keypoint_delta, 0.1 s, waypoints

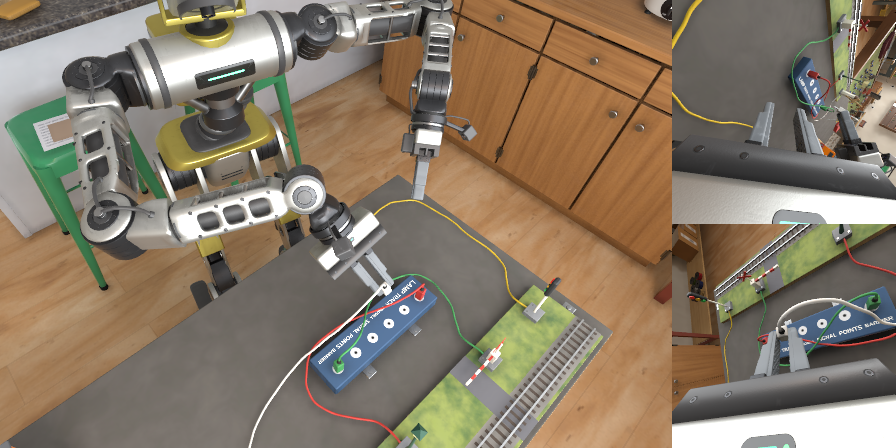R 94 639 393, 60 73 -32, -73 35 -58, 13. L 183 655 614, -11 72 -69, -12 -70 -71, 28. Base. Camera 780, 2 78 63, 100 -3 0

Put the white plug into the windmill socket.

R521507493483508480502494492 L500499500500501500501501500 B500500500
